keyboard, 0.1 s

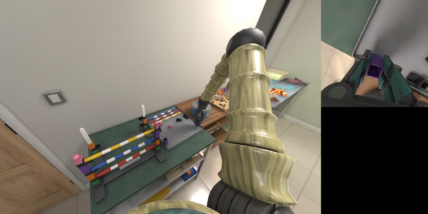R 345 680 726, 0 100 1, -70 0 71, 26. Base. Camera 744, 0 57 82, 100 0 0

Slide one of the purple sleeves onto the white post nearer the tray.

> a11 r15 s1 q2 x8
